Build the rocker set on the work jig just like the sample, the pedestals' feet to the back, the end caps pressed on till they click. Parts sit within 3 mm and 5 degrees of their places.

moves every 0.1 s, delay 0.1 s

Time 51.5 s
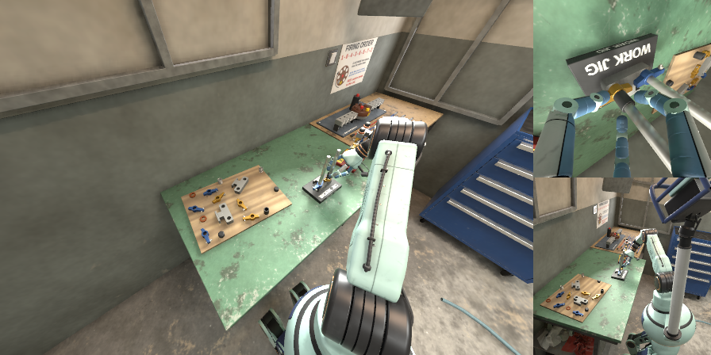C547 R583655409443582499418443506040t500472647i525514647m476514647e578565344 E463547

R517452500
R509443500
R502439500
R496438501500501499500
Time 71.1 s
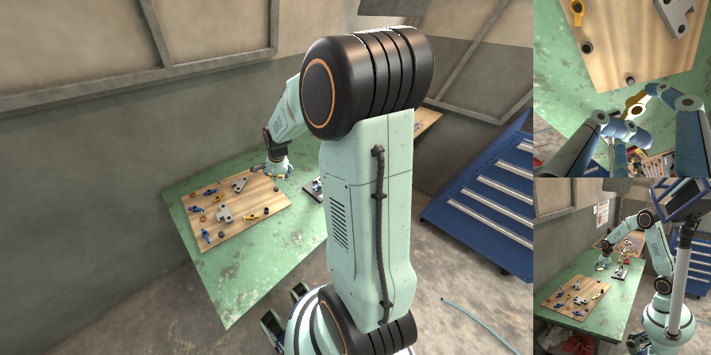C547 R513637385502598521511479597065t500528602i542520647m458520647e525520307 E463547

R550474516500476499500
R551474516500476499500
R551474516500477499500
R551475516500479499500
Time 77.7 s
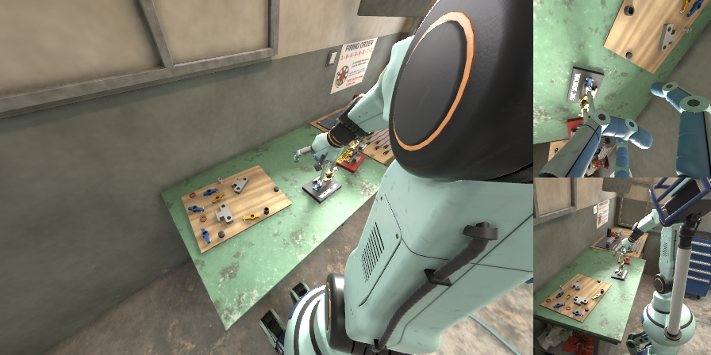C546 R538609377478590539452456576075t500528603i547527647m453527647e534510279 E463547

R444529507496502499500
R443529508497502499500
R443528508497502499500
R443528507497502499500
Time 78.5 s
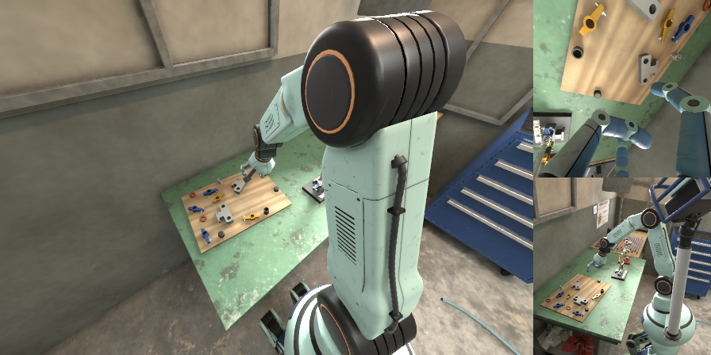C547 R489633383486594530456467583075t500528603i547527647m453527647e523518302 E463547

R443529507497502499500
R443529508497502499500
R444529507497502499500
R443530507497502500500
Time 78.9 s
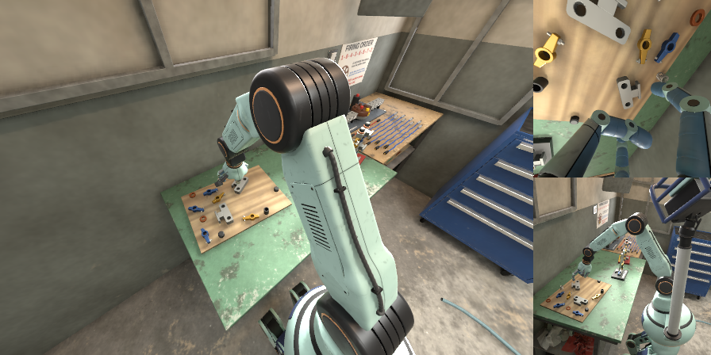C547 R464646386489596526458472587075t500528603i547527647m453527647e509530314 E463547

R444529507497502500500
R448527507497502499500
R459522506498502500500
R472515504499501500500
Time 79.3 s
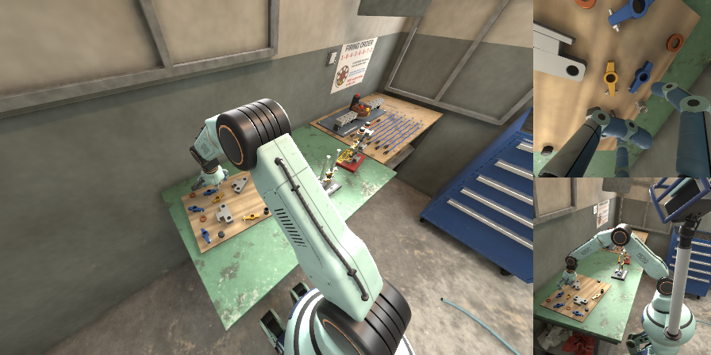C547 R439658388492597521461478589075t500528603i547527647m453527647e493547323 E463547

R486507502
R496502501500500501500
hold
hold
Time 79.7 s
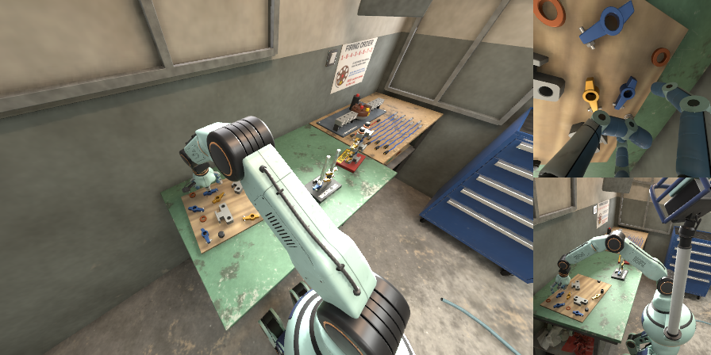C547 R432662389492598520462479590075t500528603i547527647m453527647e488554325 E463547

Ri502501500m498501500
hold
hold
hold
hold
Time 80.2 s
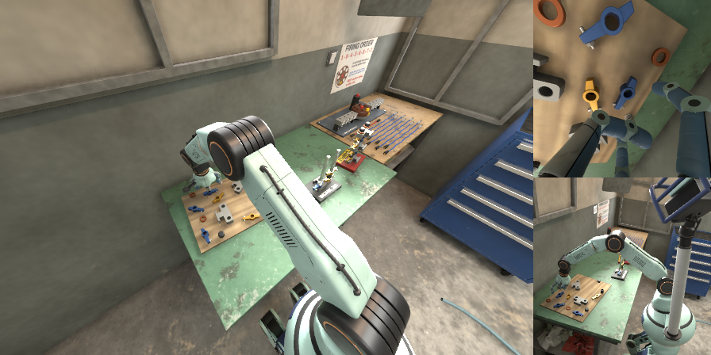C547 R432662390492598520462478590077t500528603i548528647m452528647e489554325 E463547

hold
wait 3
R502511496500499500500
R504522493499497500500
R503524494
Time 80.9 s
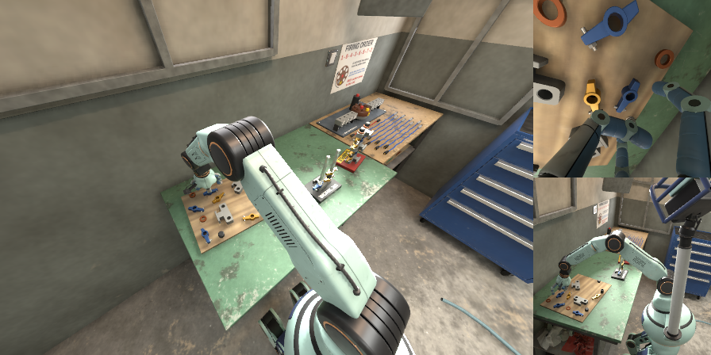C547 R432665388492598520461479590077t500528603i549528647m452528647e488555325 E463547

R501520498500499500500
R501512499
R500504500
hold
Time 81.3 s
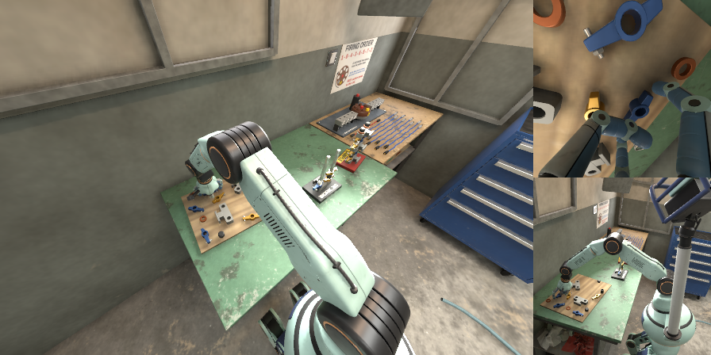C547 R433672387492598519459479589077t500528603i549528647m452528647e487558326 E463547

R500500500
Ri490495500m509495500
Ri487493500m513493500
Ri488493500
Ri489494499m512494499
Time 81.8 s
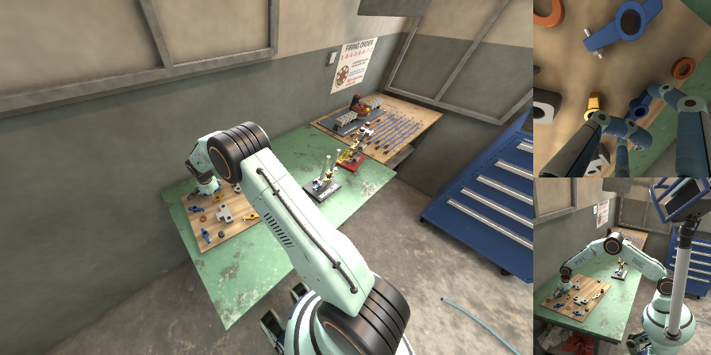C547 R433672387491598519459479589067t500528603i542524647m458524647e487558326 E463547

Ri486494498m514494498
Ri487496498m513495498
hold
Ri487498499m513498499
hold
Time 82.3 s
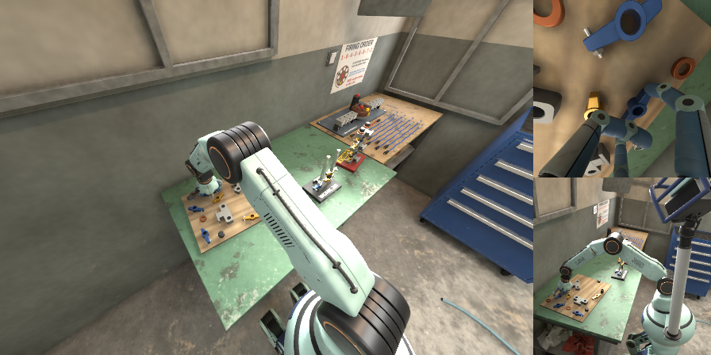C547 R433672387491598519459479589065t500528603i542520647m458521647e487558326 E463547

hold
hold
hold
R500487500
R503474500500501500500
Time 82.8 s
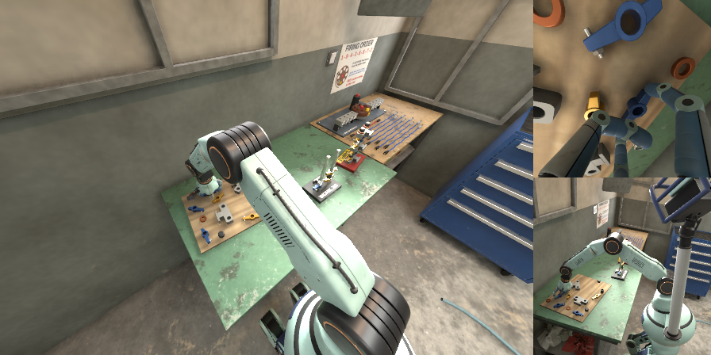C547 R433672387491598519459479589065t500528603i542521647m458521647e487558326 E463547

R517467501500508500500
R533467503500517500500
R546470504500524500500
R553474504500528500500
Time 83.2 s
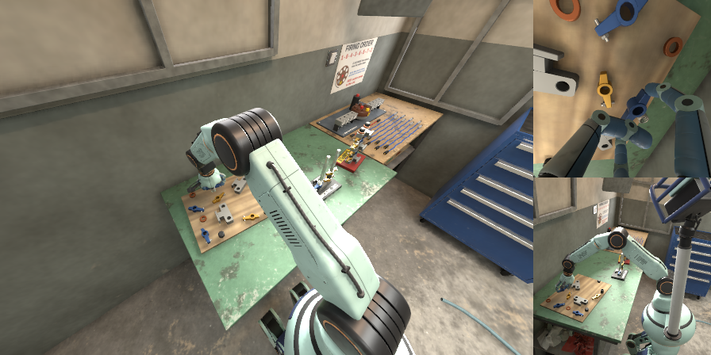C547 R441660388494598520471479593065t500528603i542520647m458521647e493548323 E463547

R556476504500529499500
R556477504499529499500
R556477505499529499500
R557477505500530499500
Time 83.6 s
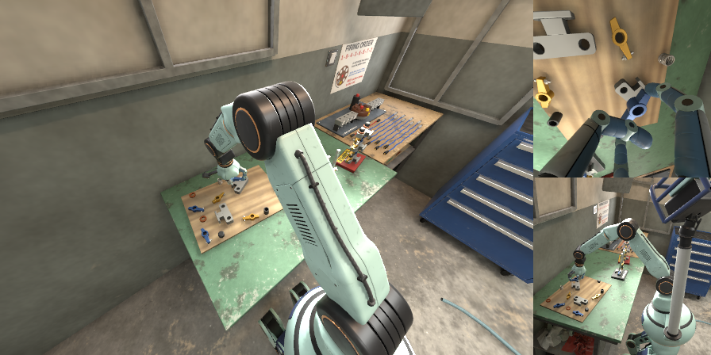C547 R465649390502598521513479597065t500528603i542520647m458521647e504536320 E463547

R556477504500530499500
R556476504500529499500
R555476505500529499500
R556476506500530499500
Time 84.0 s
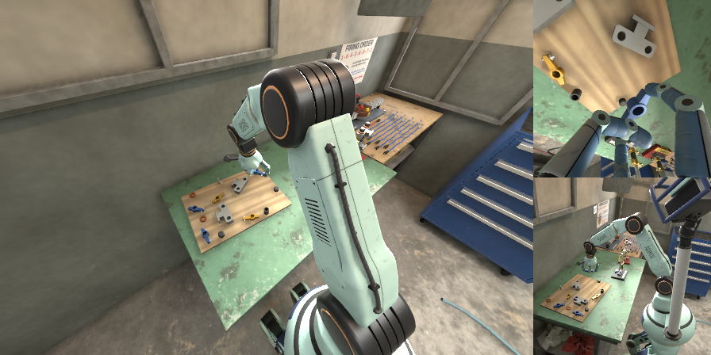C547 R493637392511598517558479579065t500528603i542520647m458521647e517527315 E463547

R557477505500529499500
R556477505500529499500
R556476506500529499500
R556476506500529499500
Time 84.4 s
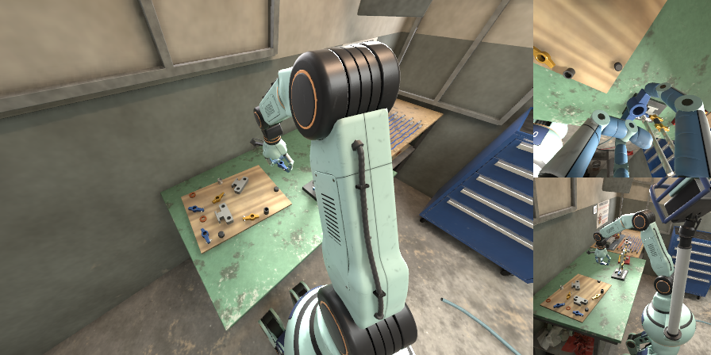C547 R515628394517598511583480551065t500528603i542520647m458521647e524524313 E463547

R557476506500530499500
R556476506499529499500
R555477505499528499500
R551479505500526499500
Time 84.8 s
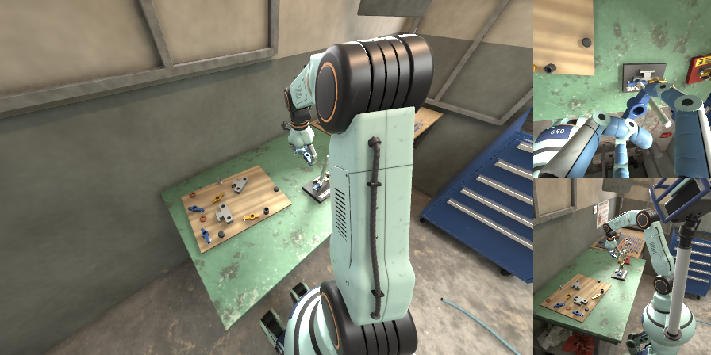C547 R540618396520598502597480510065t500528603i542520647m458521647e532523314 E463547

R541484504500521499500
R528489503500514499500
R514494502500508499500
hold
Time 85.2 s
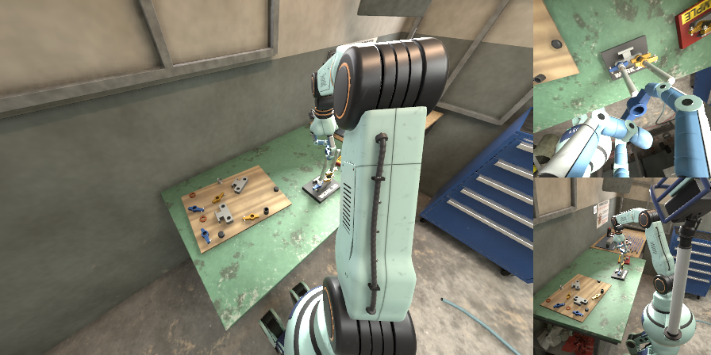C547 R558611397520598496596480479065t500528603i542520647m458521647e538524317 E463547

hold
hold
R499509501500499498500
R499518501499498497500
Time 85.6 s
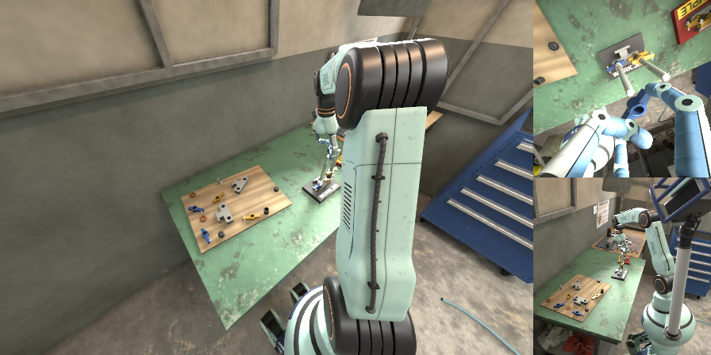C547 R559610397520598495595479477065t500528603i542520647m458521647e539524317 E463547

R500518501
R500514500
R500507500
hold
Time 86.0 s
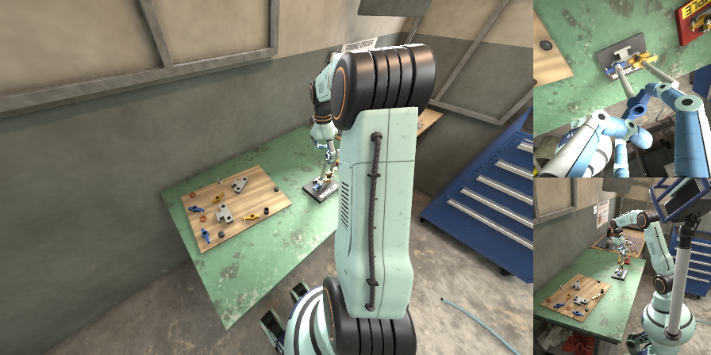C547 R559618397523597494595477478065t500528603i542520647m458521647e538526320 E463547

R500500500
hold
R500501500500500499500
R499510500499500492500
R499521500497500485500
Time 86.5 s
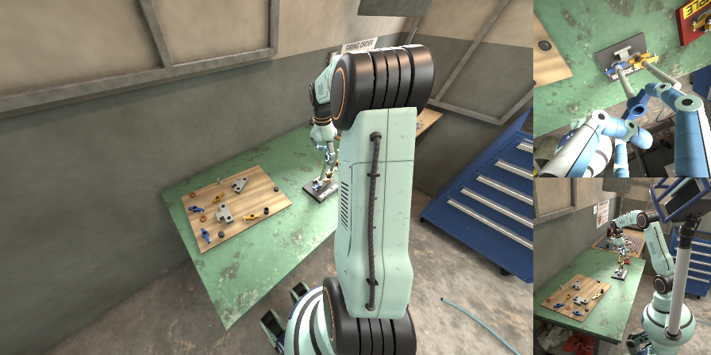C547 R559618398523597495595476478065t500528603i542520647m458521647e538526320 E463547

R498528501495500479500
R498533500495500477500
R499540500497499485500
R500546500499499494500
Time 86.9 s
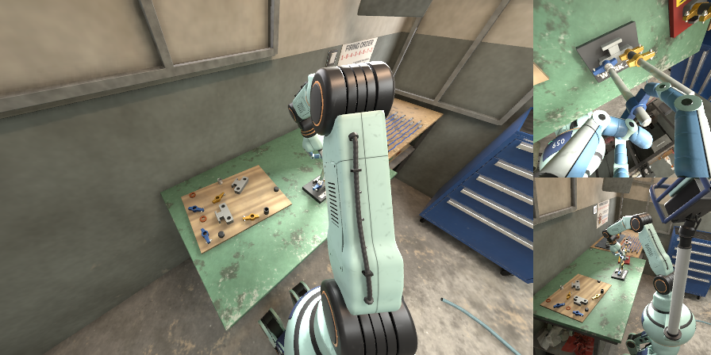C547 R559630397549586489584450481064t500528603i541520647m458520647e532534328 E463547

R501546500
R501542500
R500530500
R500519500
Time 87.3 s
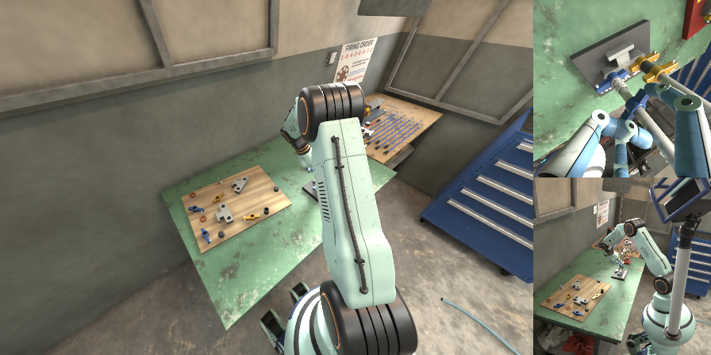C547 R559649398554583488581445482064t500528603i541519647m458520647e530543337 E463547

R501508500
hold
hold
R500500500i506504500m501500500
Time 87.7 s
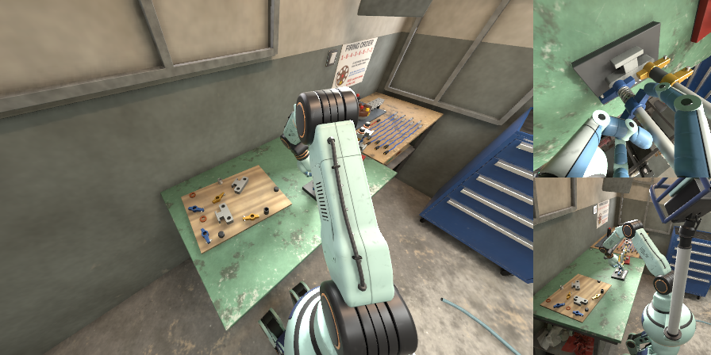C547 R559654398554584488582445482064t500528603i541519647m458520647e530546339 E463547

Ri511506500m501500500
Ri513508500m501500500
Ri508504500m501500500
R500500500i499499500
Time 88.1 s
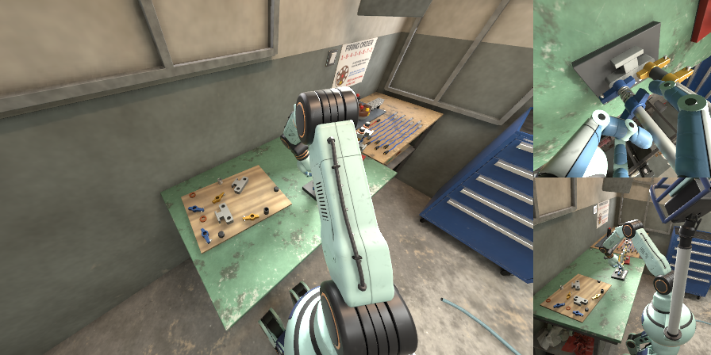C547 R559655398554584488582445482071t500528603i550524648m457520647e530546339 E463547

Ri494497500
Ri494497500
Ri496498500
hold
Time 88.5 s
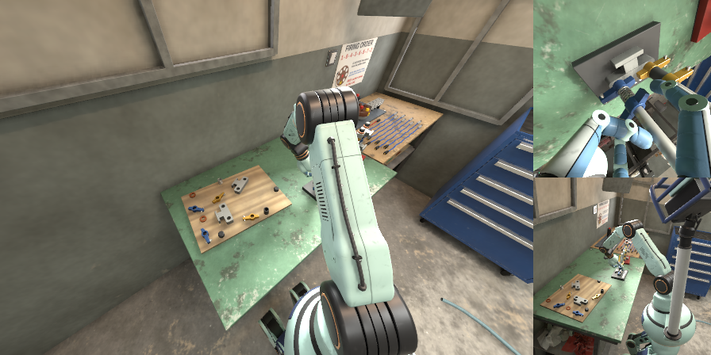C547 R559655398554584489582445482070t500528603i548523648m457520647e530546339 E463547

hold
R500498501505500499500
R500497501509501498500
R500496501511505497500
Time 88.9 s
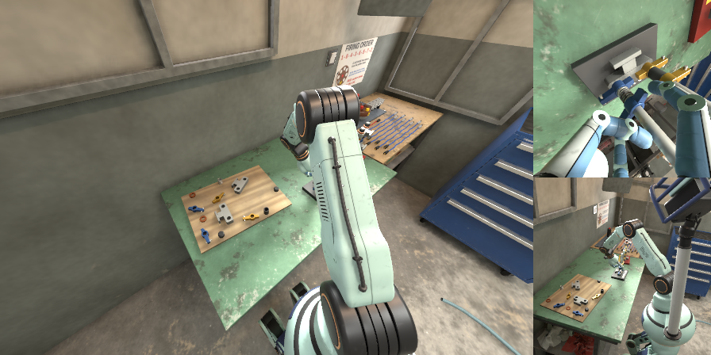C547 R559654398554584492581445479069t500528603i546522648m456520647e529545338 E463547

R500496502510510496500
R501498504506517497500
R501500507502524499500
R501500508500528500500
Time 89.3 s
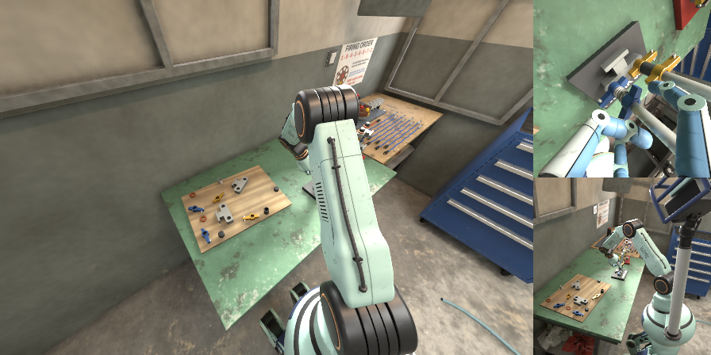C546 R559653399557582491572445457069t500528603i546522648m457520647e529544338 E463547

R502500507500529500500
R503501506500526500500
R503501505500521500500
R502501503500513500500
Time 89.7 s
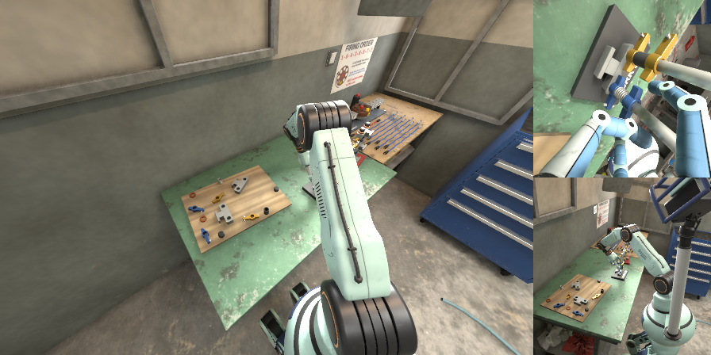C547 R560653401548582469549446431070t500528603i546522648m456521647e532555345 E463547

hold
hold
hold
R496499497
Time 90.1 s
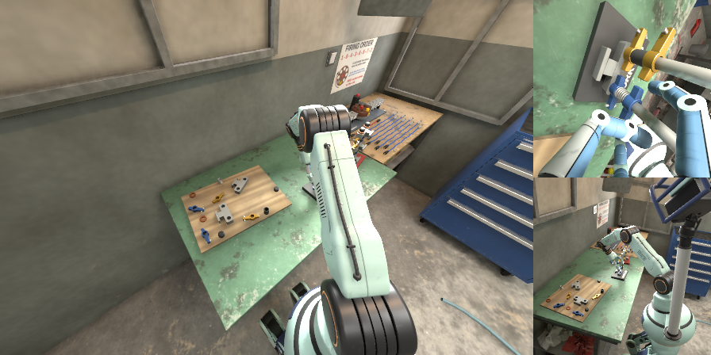C546 R560653401545582466543446428070t500528603i546522648m456521647e534558348 E463547

R492495495
R493483496i500501500
R494470500i499502500
R489460512501498501500i499503499
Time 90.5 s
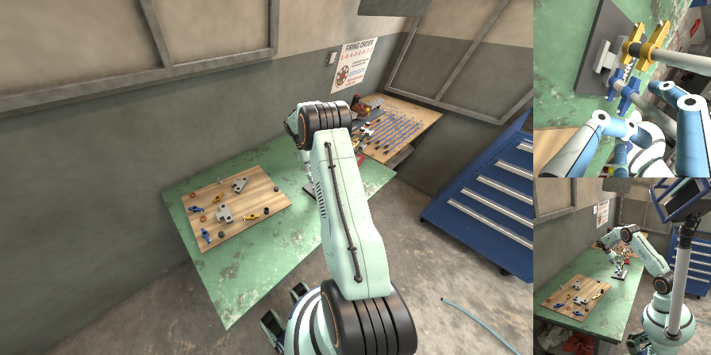C547 R558648400546582466543446428068t500528603i546523648m458520647e533555346 E463547

R481454525502497503500
R475452531502496504500
R471456532503495504500i500501500
R463464530504494506500
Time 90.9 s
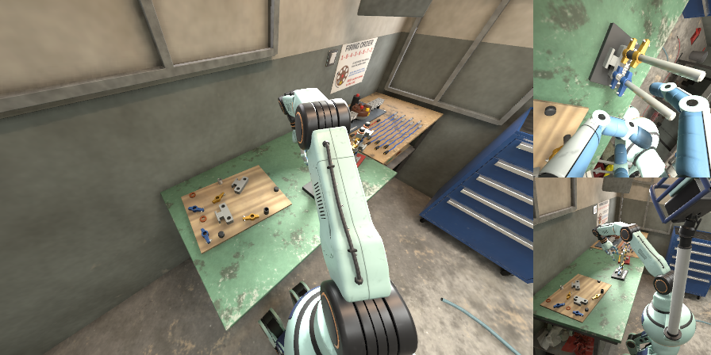C547 R549628411543585471550451429068t500528603i545525647m458520647e531553344 E463547

R454474525504492507500
R446491516504491508500
R442508506505491509500
R443521498505491510500
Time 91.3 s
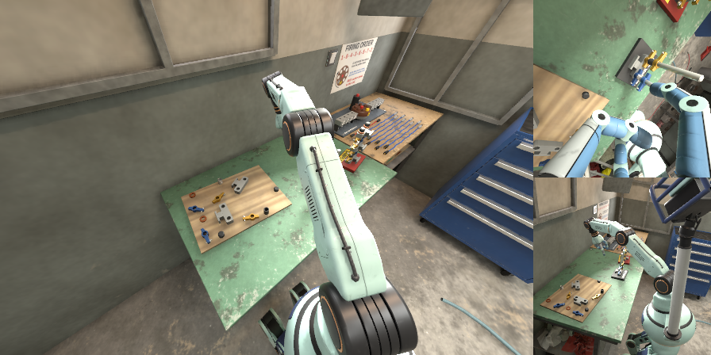C547 R528620420537591481563461433069t500528603i545526647m458520647e524560347 E463547

R444529492504491510500
R447533490503492509500
R447534490503492509500
R447534489503492509500
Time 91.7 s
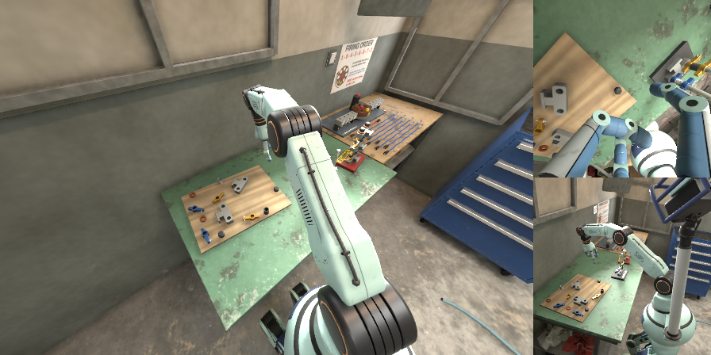C547 R503632417526596491576474440069t500528603i545526647m458520647e515556342 E463547

R448533489503492510500
R449533490503492510500
R448534490502492510500
R449533490502492510500
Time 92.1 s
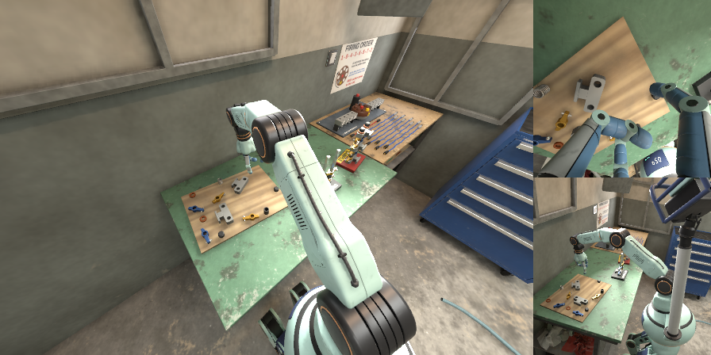C547 R479647413514599497585487449069t500528603i545526647m458520647e507558340 E463547

R452531491502492509500
R463524493501494507500
R474517495501496506500
R487509498
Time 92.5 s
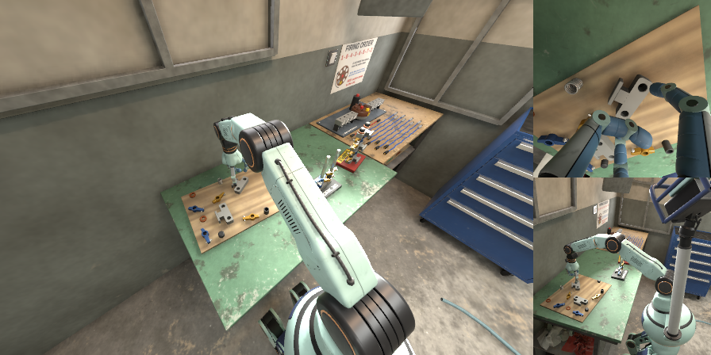C547 R459660409502600500591499459069t500528603i545526647m458520647e499565339 E463547

hold
hold
R500500500
Ri510506500m492509499
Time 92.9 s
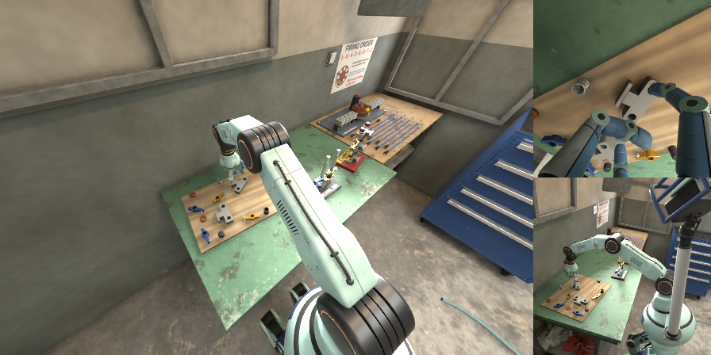C547 R458661409500600500591500459069t500528603i545526647m458520647e499565339 E463547

Ri511507500m486512499
Ri510506500
Ri508505500m490507500
Ri507504500m493505500
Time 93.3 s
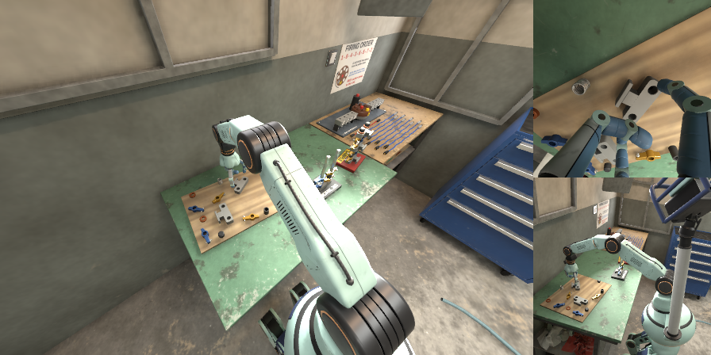C547 R458661409500600500591500459087t500528603i555532647m446531647e499565339 E463547

Ri506504500m494504500
Ri506503500m494504500
Rt500499497i506503499m494503500
Rm495503499
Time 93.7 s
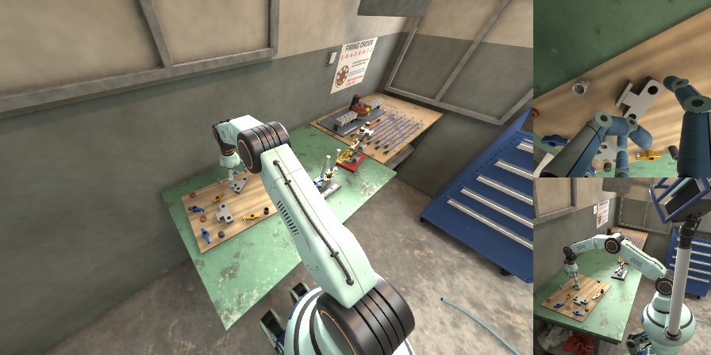C547 R458661409500600500591500459099t500528603i563537647m439536647e499565339 E463547

Rt500499497m496502499
Rt500499498m498501500
hold
Rt500500499
R500502500
R501511500500498500500t500500501
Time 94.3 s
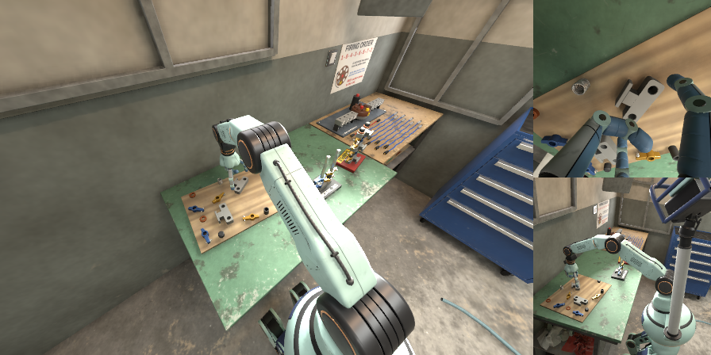C547 R458661409500600500591500459104t500527598i566538646m434538647e499565339 E463547

R501520499500497500500t500500501
R500522499t500501502
R499519500
R500512500
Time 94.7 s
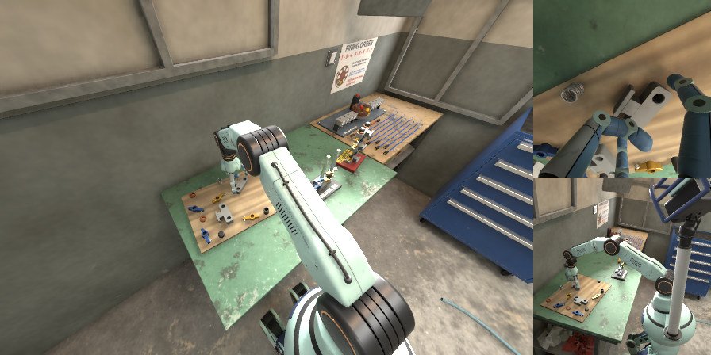C547 R458670408501600500592500462104t500528600i566538646m434538647e498570341 E463547

Rt500499498
hold
Rt500499498
Rt500499498i494497500m505497500
Ri492496501m506496501
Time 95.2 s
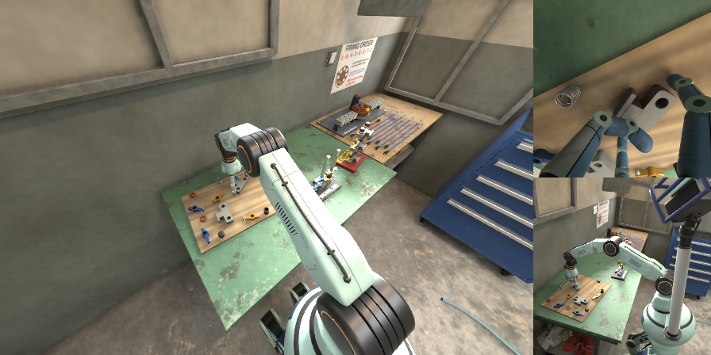C547 R458671408500600500592500462104t500527598i566538646m434538647e498570341 E463547

Ri492496501m506496501
Rt500500501i492496500m507496500
Ri494496500
Ri493496500m506497500
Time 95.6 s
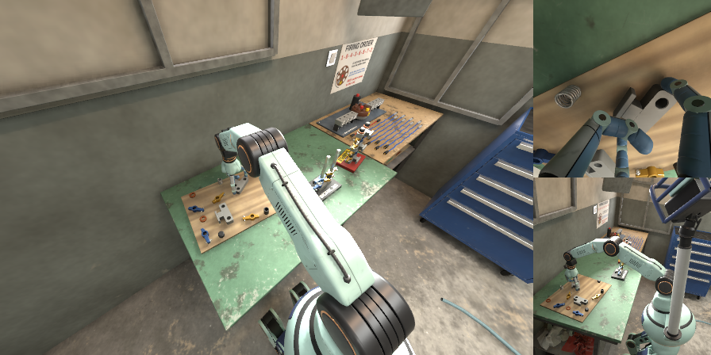C547 R458671408500600500592500462092t500527597i558533647m441533647e498570341 E463547

Rt500501501i491495500m508497500
Rt500501501i489496500m510498500
Rt500501502i486496500
Ri483498500
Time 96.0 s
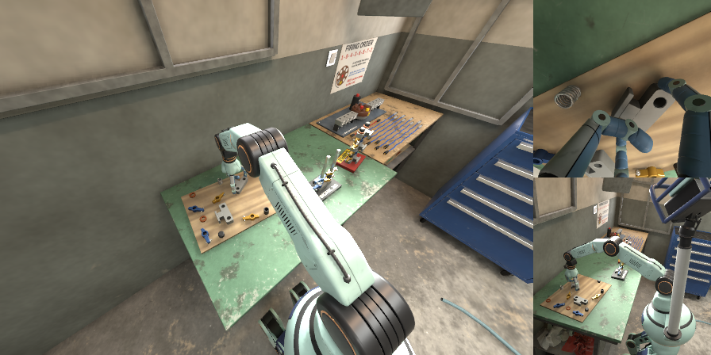C547 R458671408500600500592500462090t500527599i557530646m441532646e498570341 E463547

Rt500499499i480499501m510498501
hold
hold
R500487500
